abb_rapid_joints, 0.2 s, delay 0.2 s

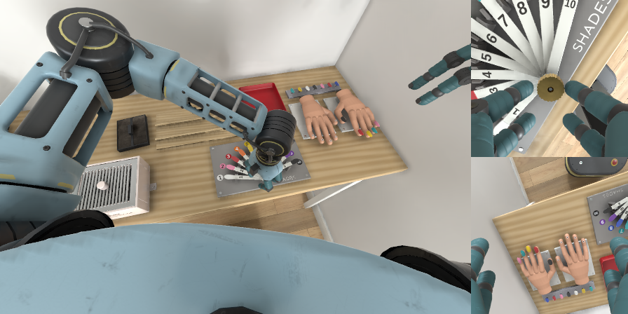R joints 3 132 11 108 -46 88 110, 385 -352 1163, 0 0 -100, 0 100 0, 112, tips 19 -66 131, 19 66 131, -19 66 131, -19 -66 131. L joints 97 5 -110 110 -90 70 -33, 309 -50 883, 0 0 -100, -71 -70 0, 29, tips 19 22 132, 19 -23 131, -19 -22 131, -19 22 131. Torso joints 696. Base. Head 6 63. Camera 116 5 1376, 45 5 -89, 11 -99 0
T_ROB_R: MoveAbsJ [2.6,132.0,10.8,107.5,-46.1,88.5,110.1], vmax, fine, tool0;
T_ROB_R: g_MoveTo 111.7;
T_ROB_R: Set_thumb [18.6,-65.8,131.2];
T_ROB_R: Set_index [18.6,65.7,131.2];
T_ROB_R: Set_middle [-18.6,65.7,131.2];
T_ROB_R: Set_ring [-18.6,-65.7,131.2];
T_ROB_L: MoveAbsJ [97.2,5.5,-109.8,109.8,-89.6,69.6,-32.6], vmax, fine, tool0;
T_ROB_L: g_MoveTo 28.9;
T_ROB_L: Set_thumb [18.6,22.1,131.6];
T_ROB_L: Set_index [18.6,-23.0,131.4];
T_ROB_L: Set_middle [-18.6,-22.2,130.9];
T_ROB_L: Set_ring [-18.6,21.8,130.8];
Set_torso [696.5];
Set_base [0.0,0.0,0.0];
Set_head [6.1,62.9];

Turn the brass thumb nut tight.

T_ROB_R: MoveAbsJ [2.6,132.0,10.8,107.6,-46.1,88.4,110.1], vmax, fine, tool0;
T_ROB_L: MoveAbsJ [97.1,1.4,-109.6,106.8,-88.6,69.2,30.6], vmax, fine, tool0;
T_ROB_L: g_MoveTo 28.5;
T_ROB_L: Set_thumb [18.6,22.0,131.6];
T_ROB_L: Set_index [18.6,-22.9,131.4];
T_ROB_L: Set_middle [-18.6,-21.6,131.3];
T_ROB_L: Set_ring [-18.6,22.1,130.8];
